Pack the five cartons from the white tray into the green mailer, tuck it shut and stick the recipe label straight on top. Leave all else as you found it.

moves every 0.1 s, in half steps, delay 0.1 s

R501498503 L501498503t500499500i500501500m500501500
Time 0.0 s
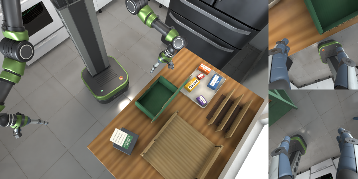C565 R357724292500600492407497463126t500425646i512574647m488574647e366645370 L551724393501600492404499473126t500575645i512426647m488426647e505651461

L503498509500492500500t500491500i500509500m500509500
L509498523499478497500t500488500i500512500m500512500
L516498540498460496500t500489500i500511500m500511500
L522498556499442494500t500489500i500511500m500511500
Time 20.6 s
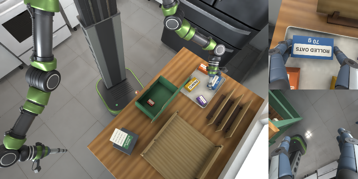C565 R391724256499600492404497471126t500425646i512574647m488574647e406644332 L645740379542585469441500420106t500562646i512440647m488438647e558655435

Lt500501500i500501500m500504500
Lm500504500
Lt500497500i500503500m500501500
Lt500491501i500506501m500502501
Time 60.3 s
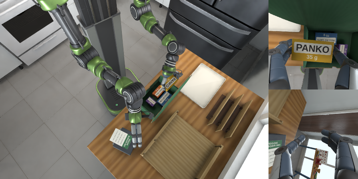C565 R508682270508538408503408462045t500468646i512530647m488530647e442662373 L559715360525594476431500428100t500558646i512441647m488441647e512663460

L466504443
L483502469
hold
hold
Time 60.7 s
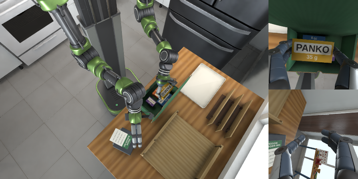C565 R508682270508538408503408462045t500468646i512530647m488530647e442662373 L552716349528593475434500425100t500558646i512441647m488441647e516664456

hold
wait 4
L501498503
L501498503500498500500
hold
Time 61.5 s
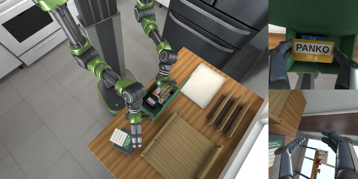C565 R508682270508538408503408462045t500468646i512530647m488530647e442662373 L552716348528593475433500425100t500558646i512441647m488441647e517664456

L499500502
L499500502500500500500
hold
L500502500
L501524498
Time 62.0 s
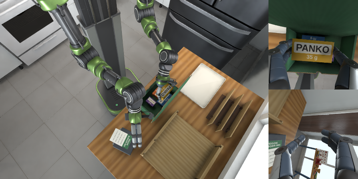C565 R508682270508538408503408462045t500468646i512530647m488530647e442662373 L552716348528593475434500425100t500558646i512441647m488441647e517664456

L503550495
L503572495
L503582495
L502574497500498500500
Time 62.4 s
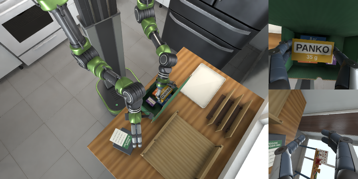C565 R508682270508538408503408462045t500468646i512530647m488530647e442662373 L553724347528593475434500425100t500558646i512441647m488441647e517664455

L500558500
L499534502
hold
hold
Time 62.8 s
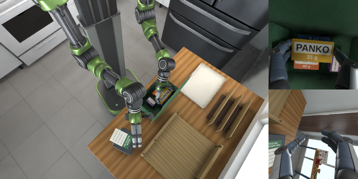C565 R508682270508538408503408462045t500468646i512530647m488530647e442662373 L553733347528593476435500424100t500558646i512441647m488441647e518664453

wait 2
Lt500496500i500504500m500503500
L500496500t500499500i500500501m500500501
L500494500t500502500i500498500m500498500
L499490502t500503500i500497500m500497500
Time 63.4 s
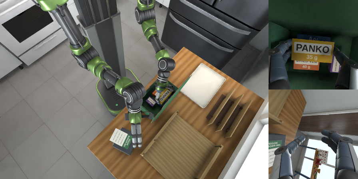C565 R508682270508538408503408462045t500468646i512530647m488530647e442662373 L553733347528593475435500424102t500558645i512440647m488440647e518664453

L498474503t500504500i500497500m500497500
L494454505t500508500i500494500m500494500
L487424513t500506500i500496500m500497500
L476404520t500504500
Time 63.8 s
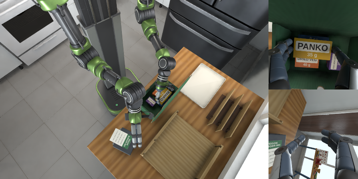C565 R508682270508538408503408462045t500468646i512530647m488530647e442662373 L553729347528593475435500424113t500565645i512435647m488435647e518664453

L469408527
L467424531
L476452525
Lm500499500
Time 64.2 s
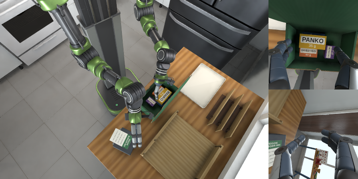C565 R508682270508538408503408462045t500468646i512530647m488530647e442662373 L549716351528593475435500424116t500567645i512434647m488435647e516663459

hold
hold
hold
hold
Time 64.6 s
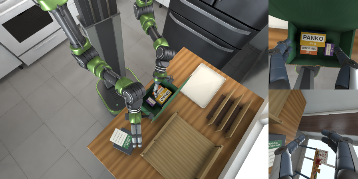C565 R508682270508538408503408462045t500468646i512530647m488530647e442662373 L548714352528593475435500424116t500567645i512434647m488434647e515663461

hold
hold
L496498502
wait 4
B496494502
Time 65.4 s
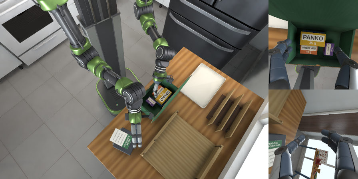C565 R508682270508538408503408462045t500468646i512530647m488530647e442662373 L547714352528593475435500424116t500567645i512434647m488434647e515663461

B489484507
B480471512
B473461516
B468452519
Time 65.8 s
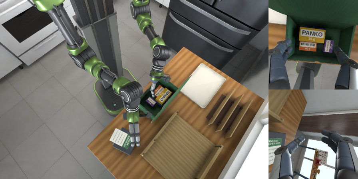C565 R504682272510538408505408462045t500468646i512530647m488530647e436662373 L541714354528593476436499423116t500567645i512434647m488434647e508663462

B465447521
B464446522
B465448521
B468453520
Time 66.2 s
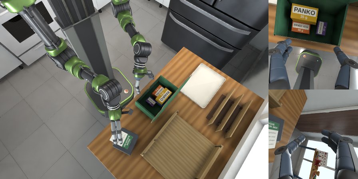C565 R485681274516538409506408462045t500468646i512530647m488530647e414662371 L518713358530593478441500419116t500567645i512434647m488434647e481663464

B473460517
B480470513
B488482507
hold
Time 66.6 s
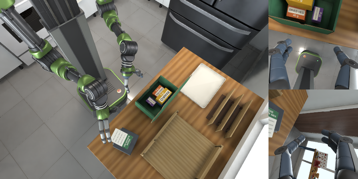C565 R473681275520538410508408463045t500468646i512530647m488530647e397662368 L502713361531593479445500417116t500567645i512434647m488434647e459663464

hold
hold
hold
hold
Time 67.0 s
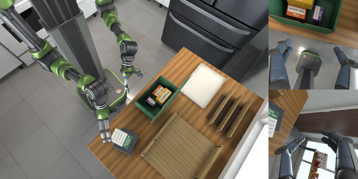C565 R475682275520538410509408463045t500468646i512530647m488530647e396662368 L504714361531593479445500417116t500567645i512434647m488434647e457663465

hold
hold
hold
hold
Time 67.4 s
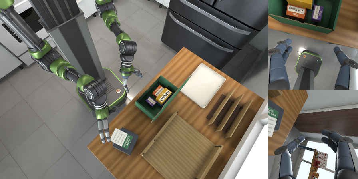C565 R473681275520538410508408463045t500468646i512530647m488530647e395662368 L502713361531593479445500417116t500567645i512434647m488434647e457663465

hold
hold
hold
hold
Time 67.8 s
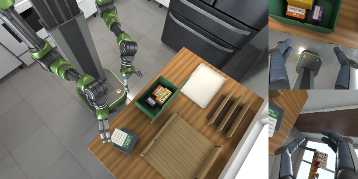C565 R474682275520538410508408463045t500468646i512530647m488530647e396662368 L503714361531593479445500417116t500567645i512434647m488434647e457663465

hold
R515496517500496500500 L525496510490506493500t500494500i500505500m500505500
R537494535500490500500 L555492518481514485500t500487500i500511500m500511500
R565490561500484500500 L593488530468524476500i500511500m500511500
